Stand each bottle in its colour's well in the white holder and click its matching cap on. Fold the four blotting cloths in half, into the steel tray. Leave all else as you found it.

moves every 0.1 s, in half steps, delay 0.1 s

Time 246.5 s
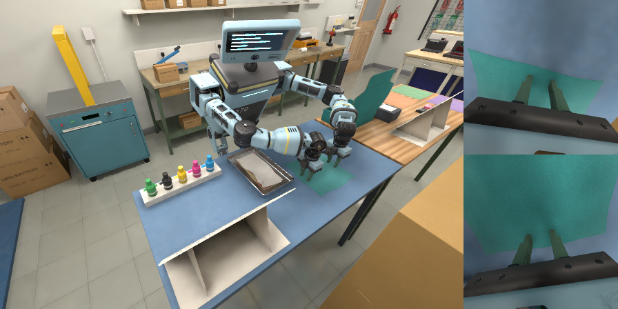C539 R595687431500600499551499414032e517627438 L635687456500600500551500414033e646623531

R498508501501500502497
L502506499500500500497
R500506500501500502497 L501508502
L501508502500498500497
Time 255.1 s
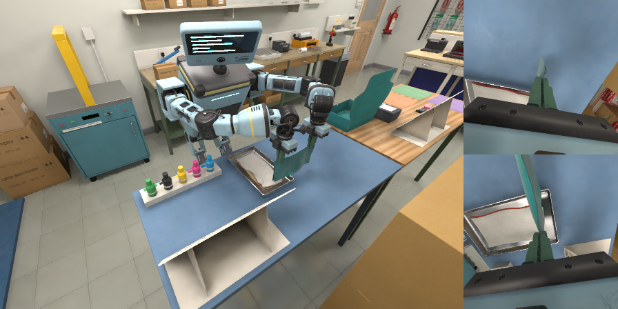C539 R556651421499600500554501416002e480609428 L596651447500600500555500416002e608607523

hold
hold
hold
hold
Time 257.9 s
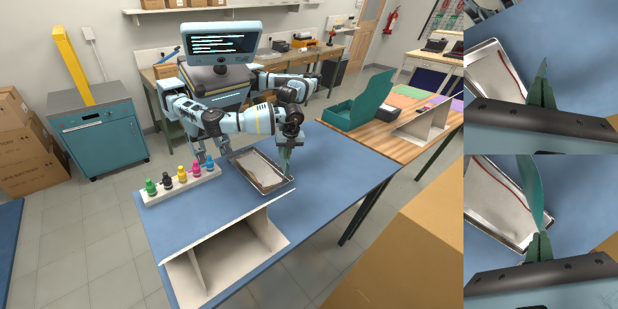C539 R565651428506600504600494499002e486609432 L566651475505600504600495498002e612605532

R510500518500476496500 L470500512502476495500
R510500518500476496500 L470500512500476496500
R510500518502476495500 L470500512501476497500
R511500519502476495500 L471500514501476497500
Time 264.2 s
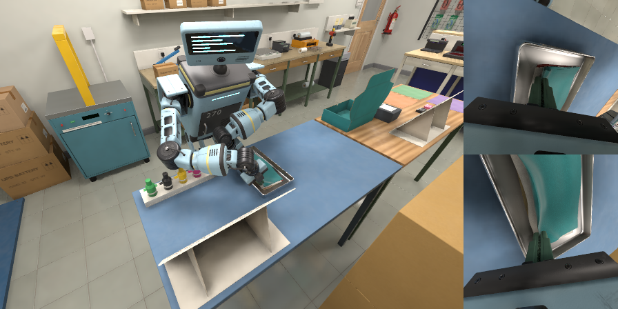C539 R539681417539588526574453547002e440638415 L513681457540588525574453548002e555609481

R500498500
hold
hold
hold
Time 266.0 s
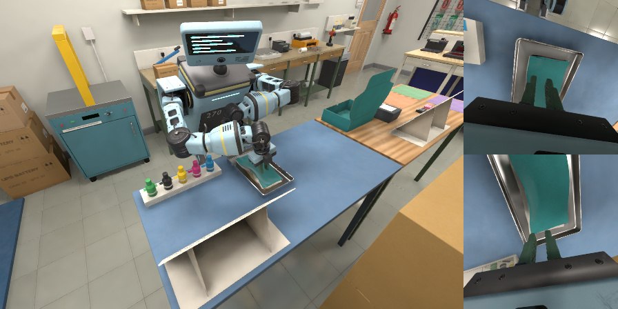C539 R541661418516598510583481553018e454621414 L515661458517598510583480553018e572601488

R518478513489500517500 L518478513488500520500
R520480512489500517500 L518482513489500517500
R517484511490500515500 L516486509492500514500
R511490508493500508500 L510490506494500510500
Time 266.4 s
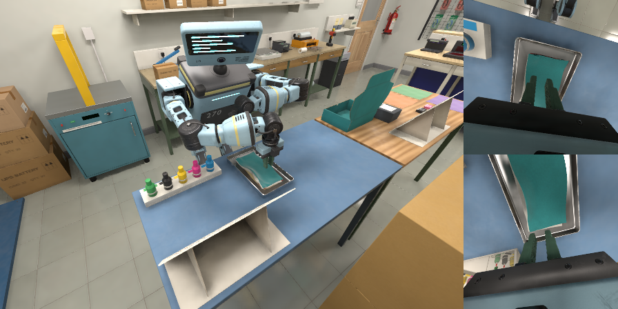C539 R545657421503600502584496554018e465615418 L519657461503600502584496554018e584600496

R504496503497500504500 L506496503
hold
hold
hold
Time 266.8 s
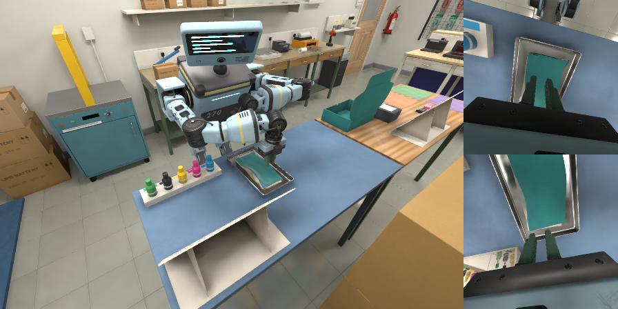C539 R546656421500600500585500553018e469613420 L520656461500600500584500554018e588601499

R496480509500500500540 L493480508500500500540
R491462516500500500540 L488460516500500500540
R486452519500500500540e494470497 L486452519500500500540
R486454519500498500540e494470497 L487456521500500500540
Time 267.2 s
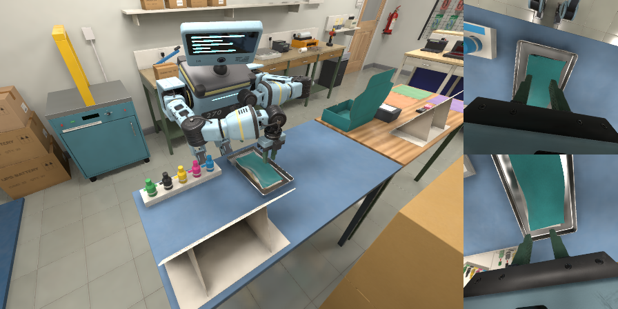C539 R544651424500600500584500554042e468611420 L519651463500600500584500554042e588598499

R487454518500500500540e492464498 L488454520500500500540
R488456520500500500540e493458499 L488454520500500500540
R488452520500500500532e494458501 L487454518500500500532
R489458517e492464502 L487458518
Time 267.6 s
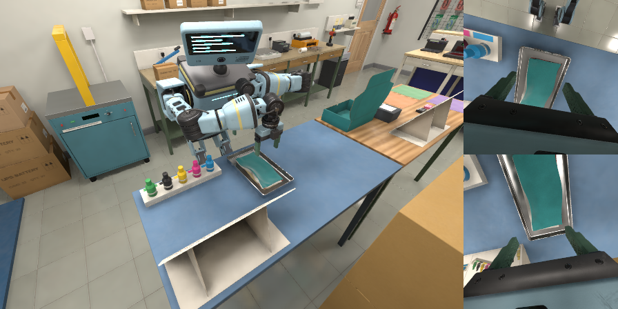C539 R542640428500600500584500554100e466603419 L516641468500600500584500554100e587592500

R492474511e494476501 L492474511
hold
hold
hold
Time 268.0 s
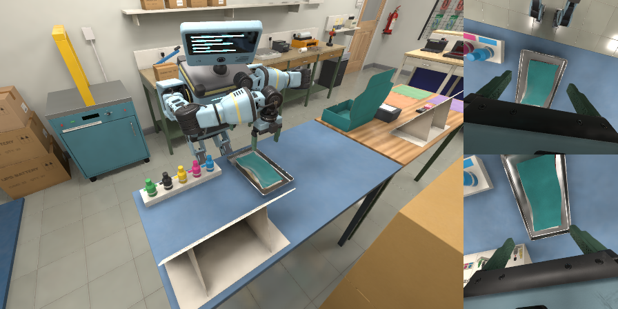C539 R540636430500600500584500554110e465598419 L515636470500600500584500554110e586589500

hold
hold
hold
hold
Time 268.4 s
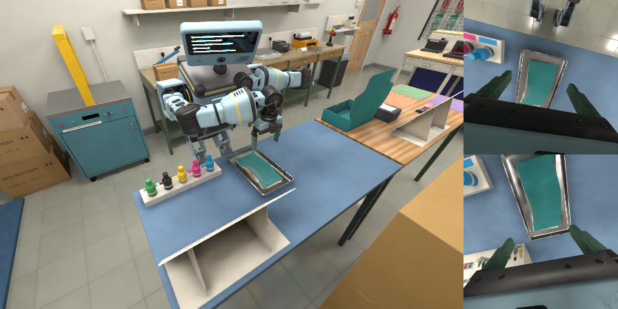C539 R540636430500600500584500554110e465598419 L515636470500600500584500554110e585589500

hold
hold
hold
hold
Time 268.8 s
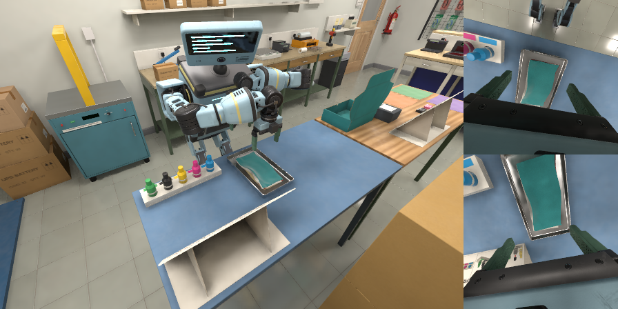C539 R540636430500600500584500554110e465598419 L515636469500600500584500554110e586589500

done
